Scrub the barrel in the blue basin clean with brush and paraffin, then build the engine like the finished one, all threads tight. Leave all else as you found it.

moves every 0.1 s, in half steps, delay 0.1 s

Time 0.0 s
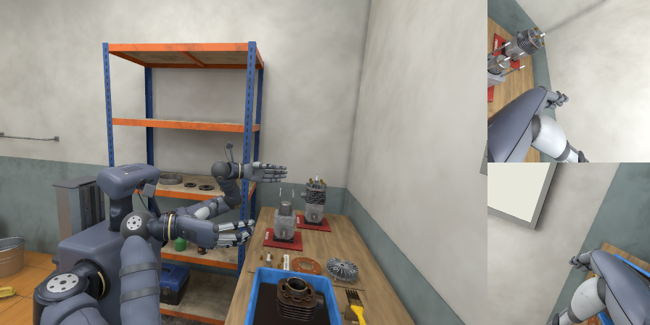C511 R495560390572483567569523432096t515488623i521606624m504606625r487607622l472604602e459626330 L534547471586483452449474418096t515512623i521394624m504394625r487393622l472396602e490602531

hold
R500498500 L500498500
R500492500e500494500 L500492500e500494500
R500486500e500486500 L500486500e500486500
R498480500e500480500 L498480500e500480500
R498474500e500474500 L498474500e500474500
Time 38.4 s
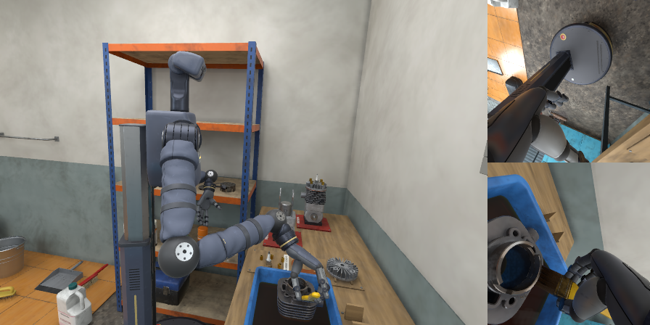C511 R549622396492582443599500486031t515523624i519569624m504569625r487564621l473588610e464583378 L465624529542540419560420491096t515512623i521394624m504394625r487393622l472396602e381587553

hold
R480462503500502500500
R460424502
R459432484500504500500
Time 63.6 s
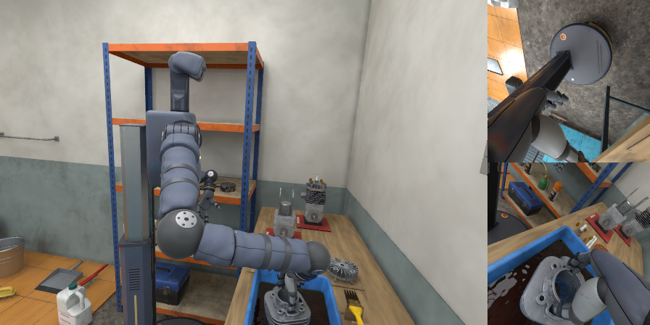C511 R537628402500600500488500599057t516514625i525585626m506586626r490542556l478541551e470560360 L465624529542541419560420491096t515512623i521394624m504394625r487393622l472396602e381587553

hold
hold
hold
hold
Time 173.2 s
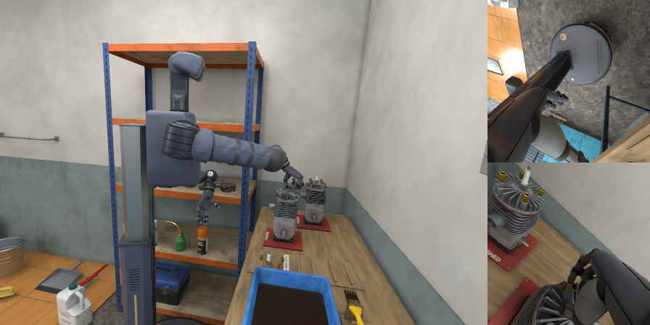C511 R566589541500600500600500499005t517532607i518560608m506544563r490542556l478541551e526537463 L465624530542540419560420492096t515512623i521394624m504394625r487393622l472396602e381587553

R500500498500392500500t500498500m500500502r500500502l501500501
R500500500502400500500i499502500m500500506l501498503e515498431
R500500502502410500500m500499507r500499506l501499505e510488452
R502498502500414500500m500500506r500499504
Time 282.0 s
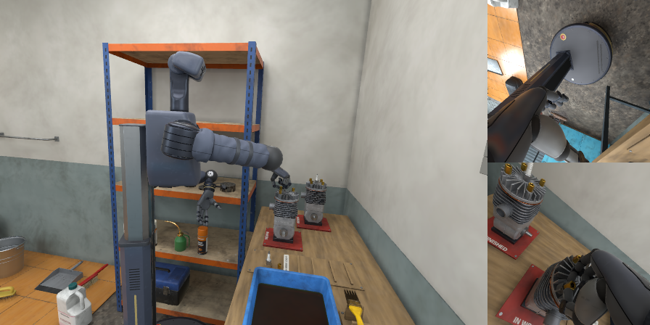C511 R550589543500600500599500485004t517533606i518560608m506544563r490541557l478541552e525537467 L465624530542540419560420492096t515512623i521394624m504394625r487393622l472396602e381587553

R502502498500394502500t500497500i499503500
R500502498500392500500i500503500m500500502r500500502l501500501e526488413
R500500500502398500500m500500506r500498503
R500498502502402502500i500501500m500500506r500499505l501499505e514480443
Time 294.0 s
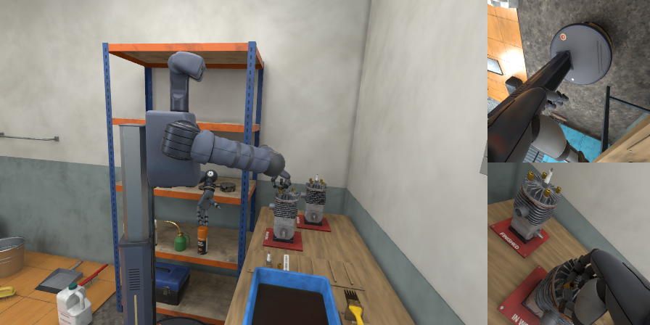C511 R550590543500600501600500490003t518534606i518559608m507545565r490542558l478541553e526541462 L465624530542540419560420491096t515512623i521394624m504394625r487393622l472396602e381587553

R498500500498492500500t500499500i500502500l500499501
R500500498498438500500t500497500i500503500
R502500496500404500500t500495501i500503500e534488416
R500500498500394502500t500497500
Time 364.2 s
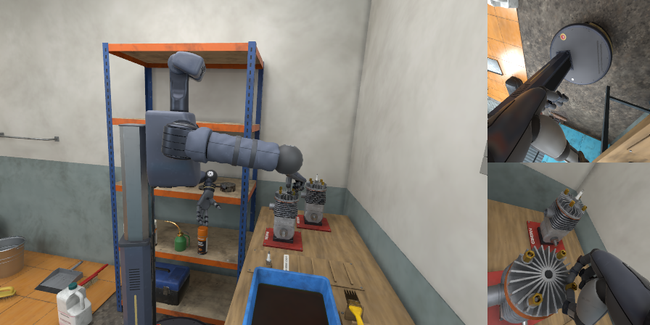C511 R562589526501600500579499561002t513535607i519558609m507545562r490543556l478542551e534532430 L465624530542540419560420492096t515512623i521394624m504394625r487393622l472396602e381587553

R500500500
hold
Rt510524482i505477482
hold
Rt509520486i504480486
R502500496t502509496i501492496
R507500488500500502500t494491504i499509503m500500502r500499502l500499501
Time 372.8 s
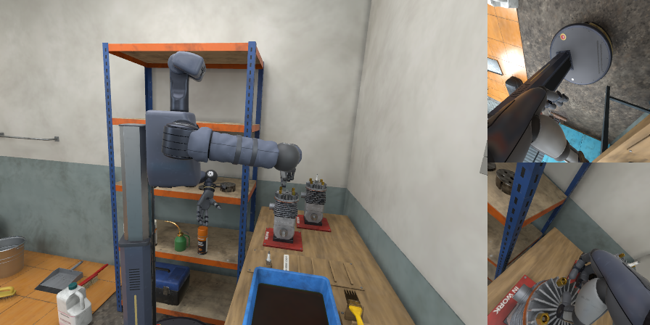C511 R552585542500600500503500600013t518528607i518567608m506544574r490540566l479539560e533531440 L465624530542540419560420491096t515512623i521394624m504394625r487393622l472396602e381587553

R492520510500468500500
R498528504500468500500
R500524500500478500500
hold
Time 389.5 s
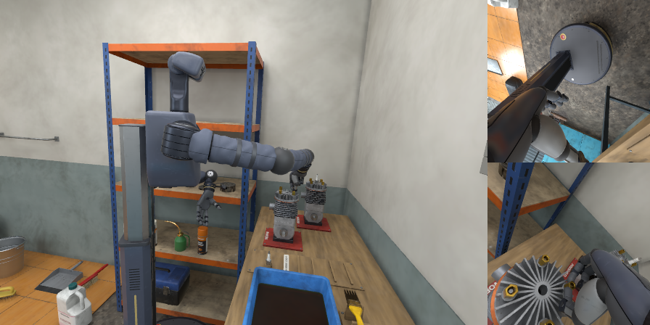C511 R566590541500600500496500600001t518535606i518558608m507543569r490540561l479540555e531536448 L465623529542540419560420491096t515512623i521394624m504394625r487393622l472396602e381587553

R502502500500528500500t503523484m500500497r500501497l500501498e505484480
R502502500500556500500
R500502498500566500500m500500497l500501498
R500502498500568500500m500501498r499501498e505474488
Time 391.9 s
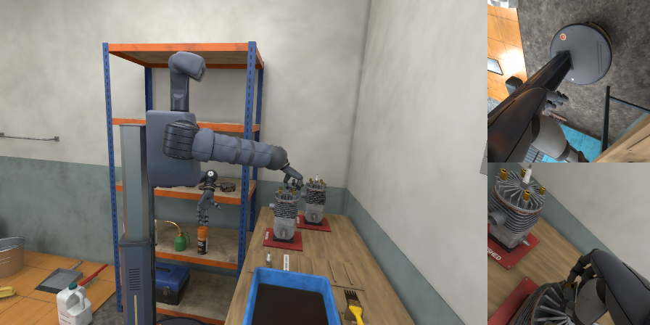C511 R566590541500600500600500492001t516535606i518558608m507544563r490542556l478541551e527535463 L465623530542540419560420492096t515512623i521394624m504394625r487393622l472396602e381587553

R498500496500518500500
hold
R498500496500502502500
hold
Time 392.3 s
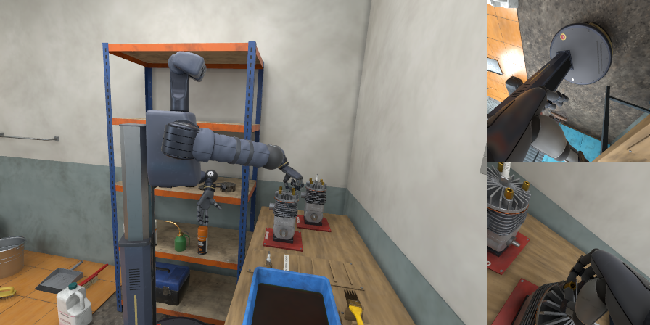C511 R566590541501600500597499475001t516535606i518558608m507544563r490542556l478541551e525536467 L465624530542540419560420492096t515512623i521394624m504394625r487393622l472396602e381587553

hold
hold
R500498498500500500500
hold
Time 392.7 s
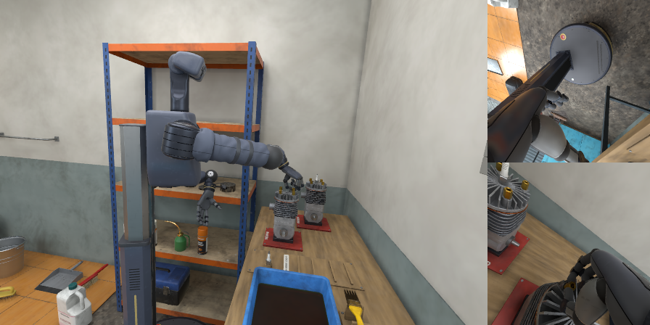C511 R566590541501600500597499475001t516535606i518558608m507544563r490542556l478541551e525536467 L465624530542540419560420492096t515512623i521394624m504394625r487393622l472396602e381587553

hold
hold
R500500498500500500500
hold
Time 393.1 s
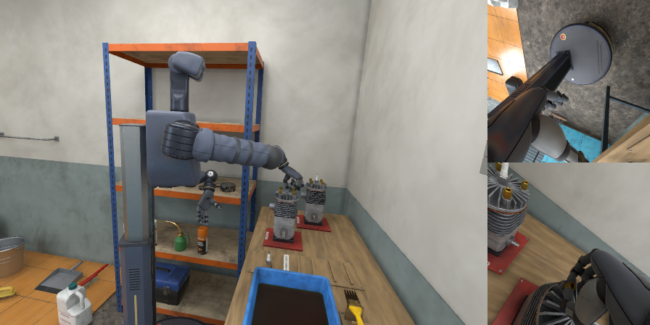C511 R566590541501600500597499474001t517535606i518558608m507544563r490542556l478541551e525536468 L465624530542540419560420492096t515512623i521394624m504394625r487393622l472396602e381587553

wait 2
Rt504522486m500501499r500501500l500501500
R500500498500498502500t502511494i502488493
R498500496500496502500t500499500i500499500m500499500r500499500l500499500
Rt500498500i500502500m500499501r500499500l500499500
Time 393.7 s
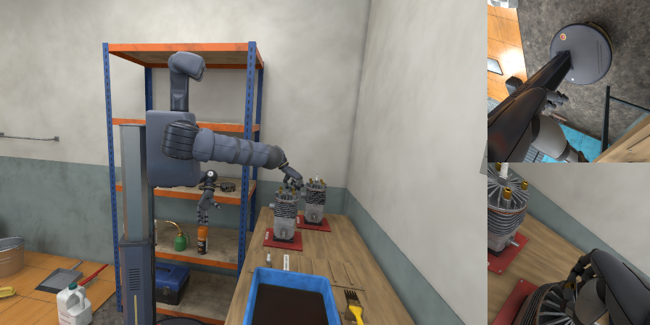C511 R566590541501600499597499474002t517535607i518558608m507545563r490542556l478542551e524536468 L465624530542540419560420492096t515512623i521394624m504394625r487393622l472396602e381587553

Rt500497500i500503500
Rt500496500i500504500
R500500500500490502500t500495500i499506500m500500503r500499502l501500501
R500502502500456502500t500497500i499504499m500500506r500499504l501499503
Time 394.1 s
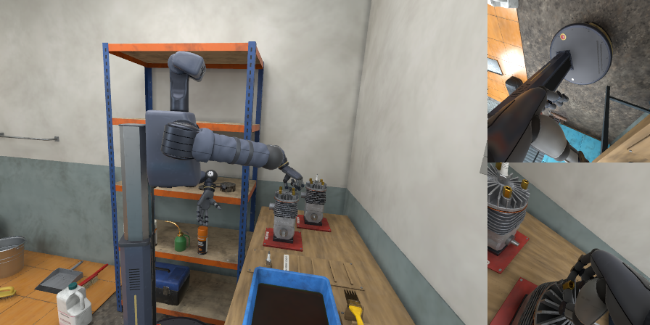C511 R566590540501600499597499475007t517531607i518561609m507544563r490541556l478541551e525536467 L465623529542540419560420491096t515512623i521394624m504394625r487393622l472396602e381587553

R502500502502420500500m500499507r500501505l501498504
R502500498502404500500m500500506r500500506l500499505e530496413
R500500496500402502500t501500500m500500504
R500498500500402502500m500500503r500499503l500500503
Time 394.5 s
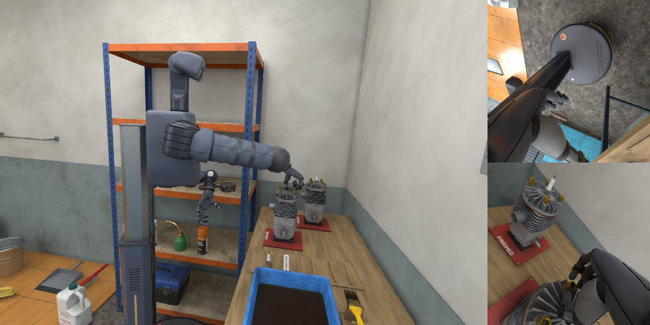C511 R566590540500600499597500525011t517528607i517565608m507543571r490541562l478539556e530536454 L465623530542540419560420492096t515512623i521394624m504394625r487393622l472396602e381587553

R500498504502408500500r500500502e510500450
R500498502502442500500r500500502l501500502
R502498500502478500500
hold
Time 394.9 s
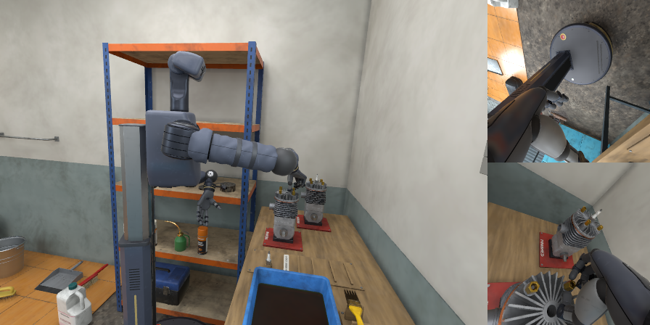C511 R566590540500600499565501576011t518528607i517565608m507543574r490540565l478539559e532536443 L465624530542540419560420492096t515512623i521394624m504394625r487393622l472396602e381587553

hold
hold
hold
R500500502
R498500502
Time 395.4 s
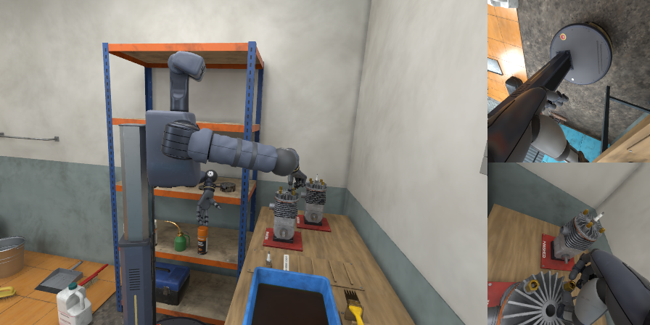C511 R566590540500600500563500577011t518528607i517565608m507543574r490540566l479539560e532536443 L465624530542540419560420491096t515512623i521394624m504394625r487393622l472396602e381587553

hold
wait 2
Rt500505500i501495500
hold
Ri501495500
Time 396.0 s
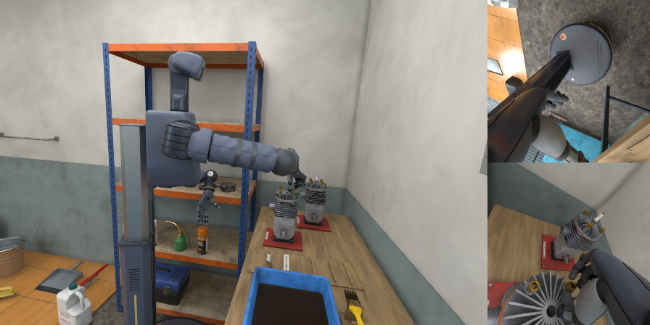C511 R566590541500600500563500577011t518528607i517565608m507543574r490540566l479539560e532536443 L465624530542540419560420491096t515512623i521394624m504394625r487393622l472396602e381587553

Rt500502500i500495500
Ri500495500
Rt500498500i500499500
Rt501506496i502493495m500500499r500500499l500500499
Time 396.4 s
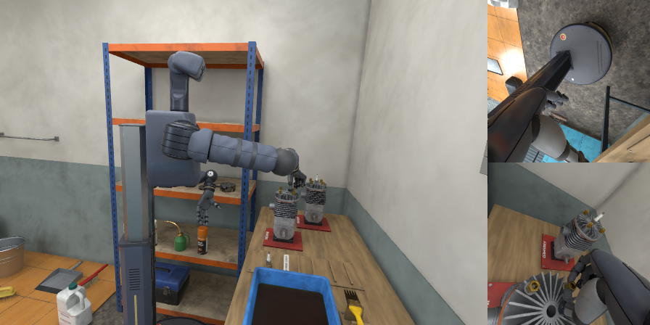C511 R566590541500600500563500577003t518533607i518558608m507543574r490540566l479539560e532536443 L465624530542540419560420491096t515512623i521394624m504394625r487393622l472396602e381587553

Rt502516490i504484489m500500497r500500497l500500497
Rt503523485i505479484
Rt503522486m500500497r500500497l501500497
Rt503524485i505477483m500500497r500500497
Rt503523485m500500497r500500497l501501498
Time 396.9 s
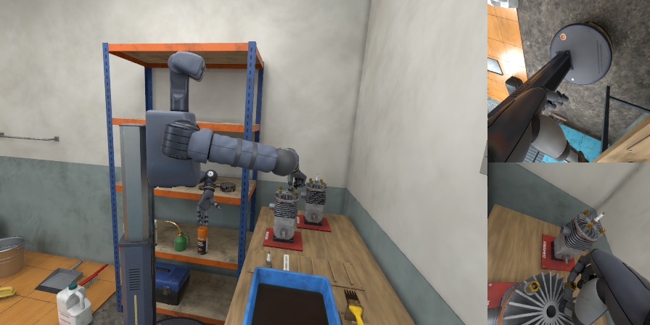C511 R566590541500600500563500577002t518534606i518558608m507543571r490540563l479539556e532536443 L465624530542540419560420492096t515512623i521394624m504394625r487393622l472396602e381587553

Rm500500497r500500497l500500498
hold
R498500500500508500500m500500497r500501497l500500498
R498500500500528500500
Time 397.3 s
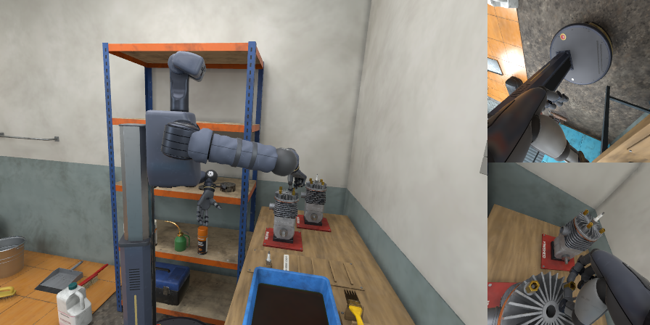C511 R566590541500600500563500577001t518535606i519558608m507544567r490540560l479540554e532536443 L465624530542540419560420491096t515512623i521394624m504394625r487393622l472396602e381587553

R498500498500542500500t503523484m500500497l500501498
R500500498500546500500i505476482m500501498r500501498
R500500498500546500500e497492526
R500500498498546500500
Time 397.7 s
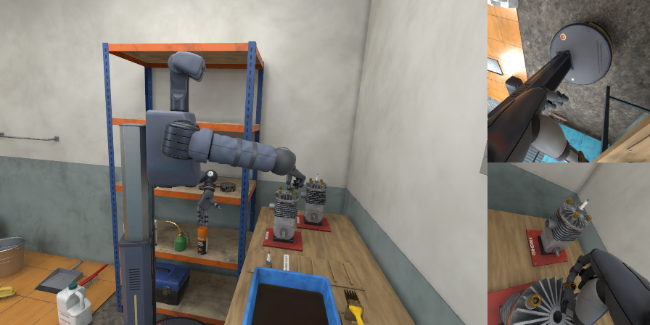C511 R566590541500600500584500554002t515535606i519558608m507544563r490541557l478541552e532536446 L465624530542540419560420492096t515512623i521394624m504394625r487393622l472396602e381587553

R500500496498546500500t507523484i505476482m500501499r499502499l500501499
R500500496500546500500
R500500494500538500500
R500500494500520502500
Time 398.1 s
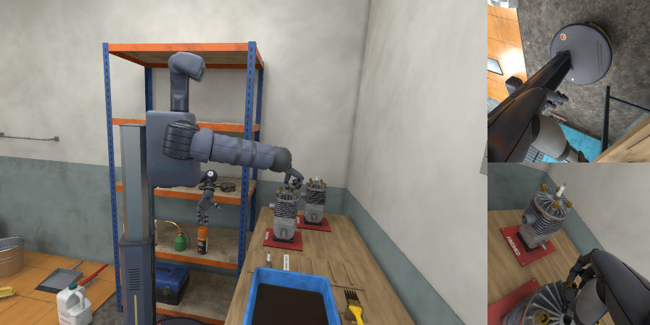C511 R566590541501600500596499527002t514535606i519558608m507545563r490543556l478542551e530535453 L465624530542540419560420492096t515512623i521394624m504394625r487393622l472396602e381587553

hold
hold
R500498496500500500500
hold
Rt509524483
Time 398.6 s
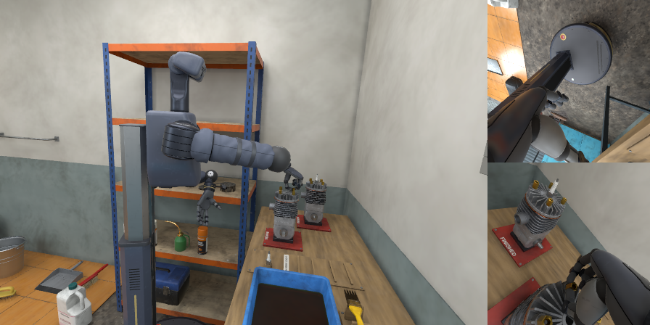C511 R566590541500600500598499519002t514535607i519558609m507545562r490543556l478542551e529536456 L465624530542540419560420492096t515512623i521394624m504394625r487393622l472396602e381587553

hold
Rt506517490i503483489
R500500492t501504498i500496498
Rt499499500i500501500
Rt499497500i500502500
Rt499496501i500504500
R502500494t500494500i499506500m500500501r500499501l500500501
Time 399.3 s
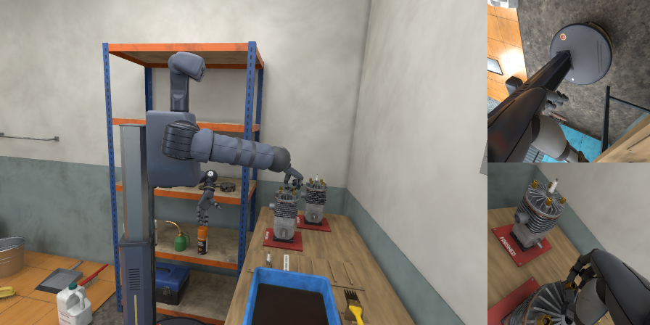C511 R566590541501600500598499518005t514533607i519560609m507545562r490543556l478542551e530536455 L465624530542540419560420492096t515512623i521394624m504394625r487393622l472396602e381587553

Rt502496499i499507499m500499505r500498504l500499503
Rt503498499i499504499m500498507l501497504
R498500502t503500500m500498508r500499506l500499504
R498500502i500499500m499500506l500500502
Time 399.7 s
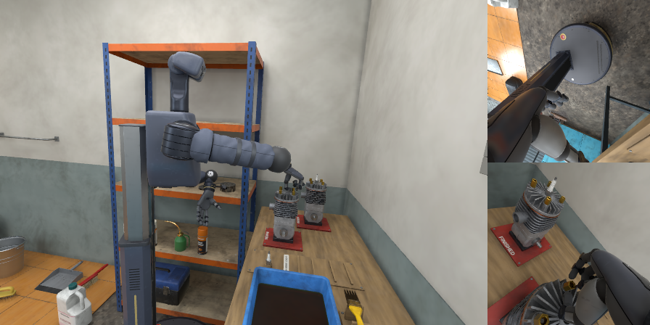C511 R566590540500600500598500519012t516528606i518567608m507544568r490541559l478539554e530536455 L465624530542540419560420491096t515512623i521394624m504394625r487393622l472396602e381587553

Ri500499500m499500504r500500502l501500502
Rr500500502l501500502
Rm500500501r500500502
R500498500r500500502l500500502
R500494498498496500500r500500502
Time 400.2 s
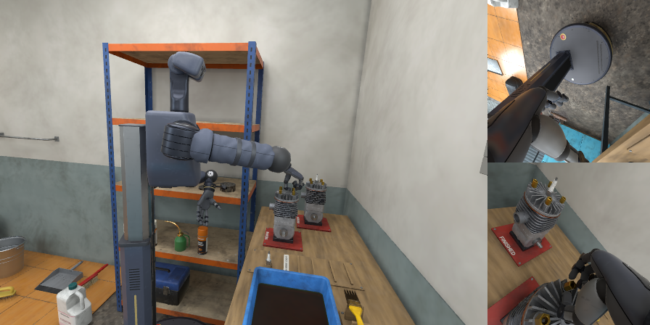C511 R566590540500600500598500519011t517528607i518566608m506543573r490541564l478540557e530536455 L465624529542540419560420491096t515512623i521394624m504394625r487393622l472396602e381587553

R500484498498482500500m500500501l500500502
R498478498500470500500r500499501
R496478496502464500500l501500501
R492484492500464500500
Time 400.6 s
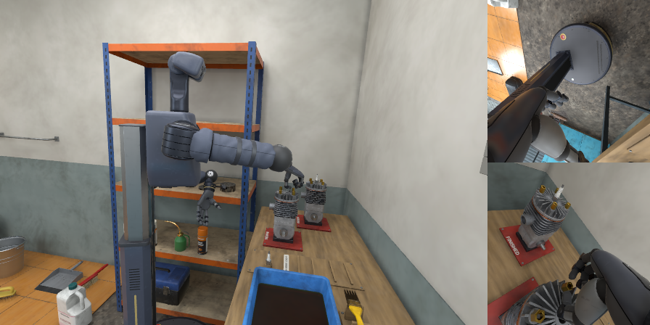C511 R565587540500600499595500531011t517528607i518566608m506543574r490541566l478540559e531534452 L465624530542540419560420492096t515512623i521394624m504394625r487393622l472396602e381587553

R486490489500464500500
R482496489500464500500
R479500487500464502500e506496462
R477500485500464502500e504496460
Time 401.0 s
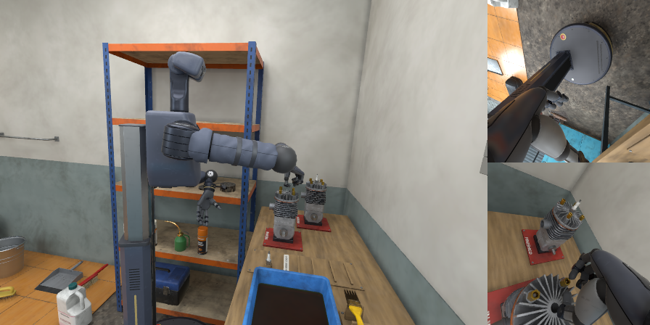C511 R563584538501600500583499556011t517528607i518566608m506543574r490540566l479540560e532534444 L465624530542540419560420492096t515512623i521394624m504394625r487393622l472396602e381587553

R479500485500464500500e505496466
R479500485500464500500
R479500485500464502500
R479498487500464502500
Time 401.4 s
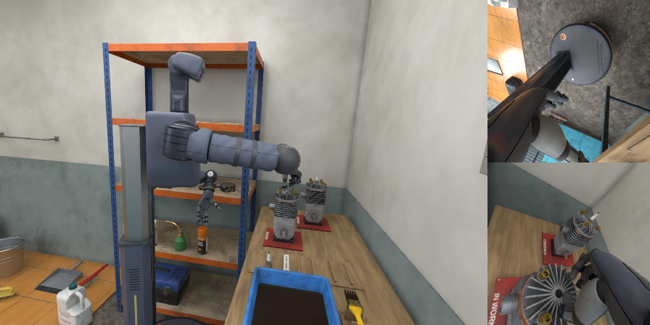C511 R558585535501600499564500577011t517528607i518566608m506543574r490540566l479540560e533533436 L465624529542540419560420491096t515512623i521394624m504394625r487393622l472396602e381588553

R477500487500464500500
R479500485500464500500
R479500485500464502500
R479500485500464502500
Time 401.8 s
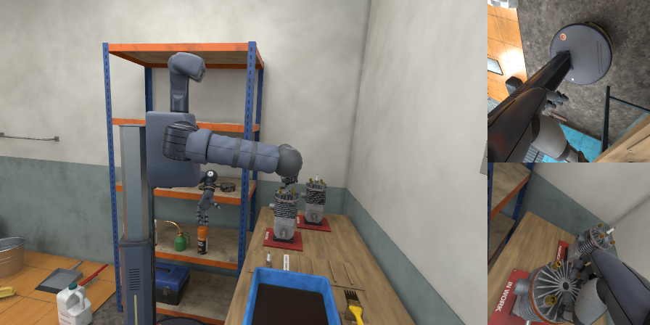C511 R553584532501600500541500591011t517528607i518566608m506543574r490540566l479540560e533534430 L465623530542540419560420491096t515512623i521394624m504394625r487393622l472396602e381588553

R477502487500464500500
R479504487500464500500
R486510491500464500500e498506494
R492516494500464500500
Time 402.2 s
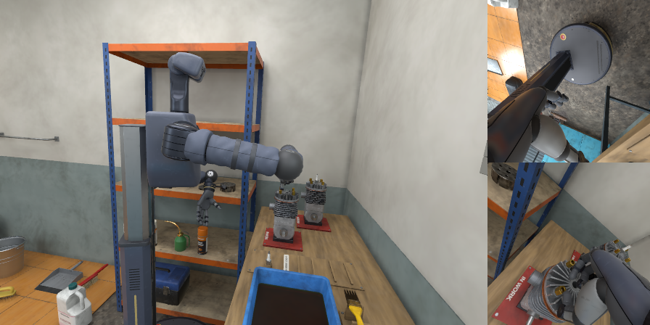C511 R548585529500600500514500599011t517528607i518566608m506543574r490540566l479540560e533535426 L465624529542540419560420491096t515512623i521394624m504394625r487393622l472396602e381588553

R496524498500464500500
R500526498500468502500
R502514500500482500500
hold
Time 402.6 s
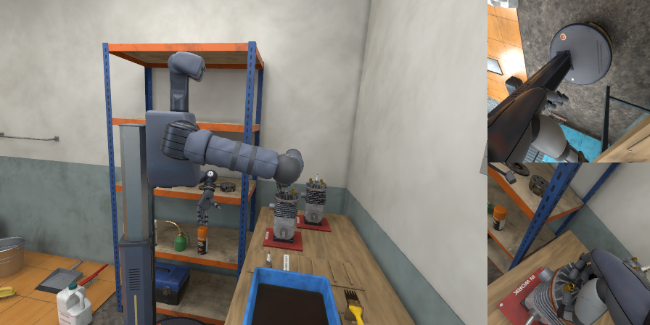C511 R547589528500600500488500599011t517528607i518566608m506543574r490540566l479540560e532539428 L465624530542540419560420492096t515512623i521394624m504394625r487393622l472396602e381587553

R498498500500500500500
hold
Rt500505500i500495500
hold
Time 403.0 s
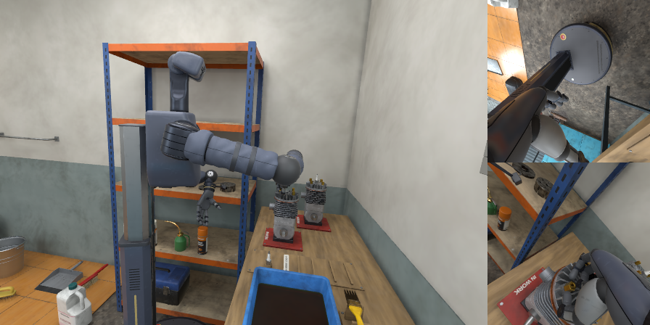C511 R547590528500600500486500599011t517528607i518566608m506543574r490540566l479540560e532540428 L465623529542540419560420491096t515512623i521394624m504394625r487393622l472396602e381587553

Ri500495500
Rt501498500i501495500
R500500500t501497500i501495500
Ri500495500
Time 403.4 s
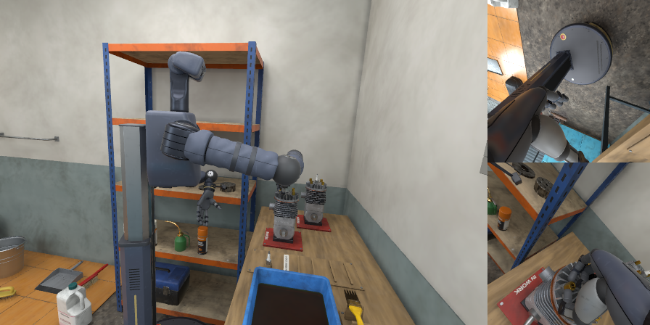C511 R547590528500600500486500599005t517532607i518560608m506543574r490540566l479540560e532539428 L465623529542540419560420491096t515512623i521394624m504394625r487393622l472396602e381587553

Rt500500499i500499499
Rt500509496i501493495m500500498r500500498l500500499
Rt501517492i503485490m500500497r500500497l500500497
Rt503522488i505480485m500500497r500500497
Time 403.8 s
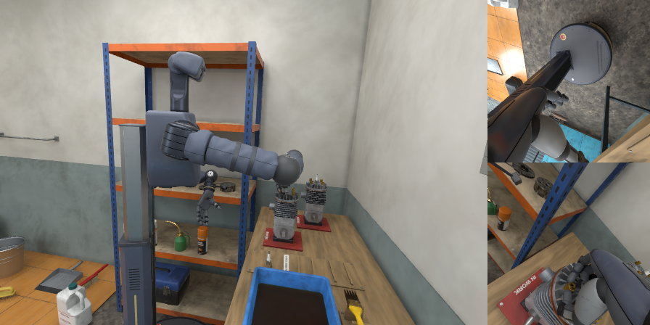C511 R547590528500600500486500599005t518530606i518558608m506543574r490540566l479540560e532540429 L465624530542540419560420492096t515512623i521394624m504394625r487393622l472396602e381587553

Rm500500497r500500497l501500497
R500500498t502522487i504478484m500500497r500500497
Rt501519489i505480486m500500497r500500497l501501498
Rt500514492i504483489m500500497r500500497l500500498
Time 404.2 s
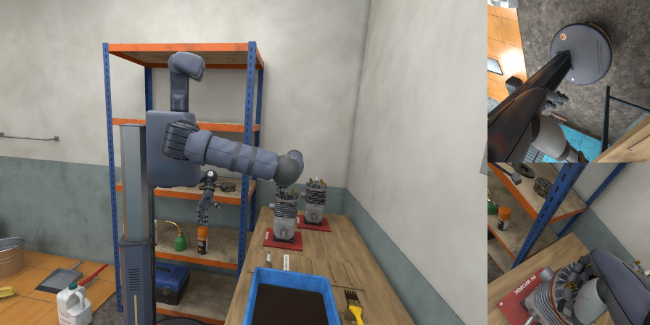C511 R548590528500600500486500599002t520534606i518558608m506543570r490540562l479540556e532540428 L465624530542540419560420492096t515512623i521394624m504394625r487393622l472396602e381587553

R500500498500508500500t499512494i503485491m500500497l500500498
R500500498500530500500m500500497r500501497l500500498
R500502498498550500500t499511494i503486491m500500497l500501498
R500502498498558500500t500513493i504484490l500501498
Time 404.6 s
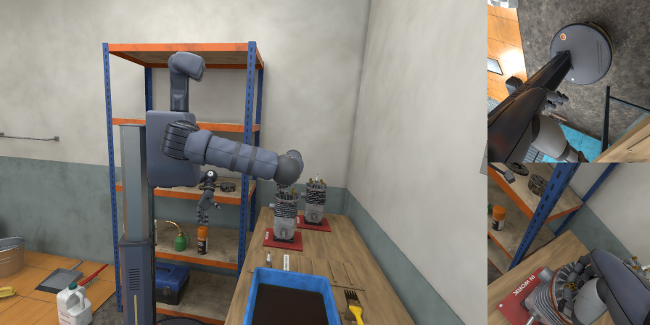C511 R547590528500600500496500600002t519534606i518558608m506543566r490540559l479540553e532539427 L465624530542540419560420492096t515512623i521394624m504394625r487393622l472396602e381587553

R500502498500560500500t501516491i504482488m500501498r500501499
R500502496500562500500t502518489i505479486l500501499
R500502496500560500500t502521487i505478483m500502499r500501499e502494508
R500502496500554500500t503523485i506476481r499501499
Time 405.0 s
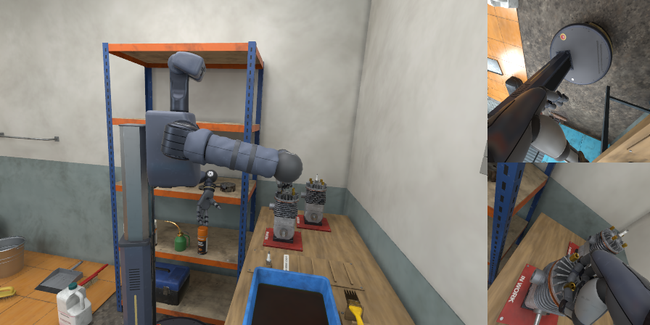C511 R547590528500600500540500592002t518534606i518558609m506544563r490541557l478541551e533537425 L465624530542540419560420492096t515512623i521394624m504394625r487393622l472396602e381587553

R500502496498548500500r499502499
R500502496498546500500i506475480
R500502496500548500500
R500502496500548502500
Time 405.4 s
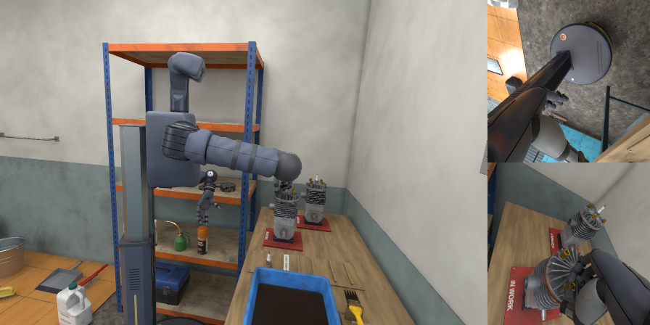C511 R547590528501600500571499571003t516534606i519558609m506546563r490543556l478542551e533537429 L465624530542540419560420492096t515512623i521394624m504394625r487393622l472396602e381588553

R500502494498546502500
R502502494498546500500
R502502494498542500500
R502502492498524502500
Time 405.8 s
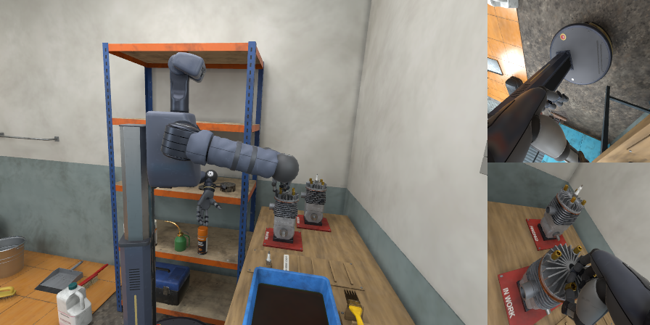C511 R547590529501600501591499542003t513534607i519558609m506546563r490543556l478542551e532540436 L465624530542540419560420492096t515512623i521394624m504394625r487393622l472396602e381588553

R502502492498508502500t508523484i505476481
hold
hold
R500500496500500500500
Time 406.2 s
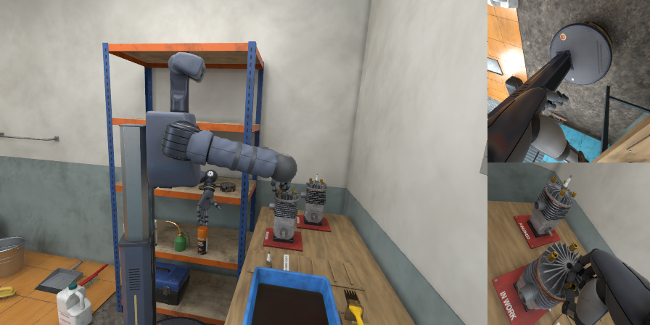C511 R547590529500600500595500533003t513534607i519558609m506546563r490543556l478542551e532540439 L465624530542540419560420492096t515512623i521394624m504394625r487393622l472396602e381588553

hold
hold
Rt509523483i505475480
R500500498500500500500
hold
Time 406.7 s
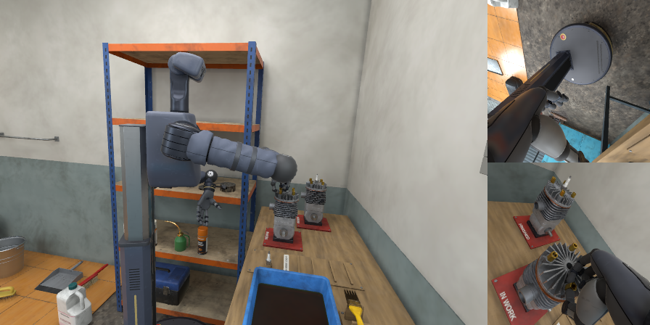C511 R547590529501600500595499532003t514534607i519558609m506546563r490543556l478542551e532540439 L465624530542540419560420492096t515512623i521394624m504394625r487393622l472396602e381588553

hold
hold
R500500500500500500500
hold
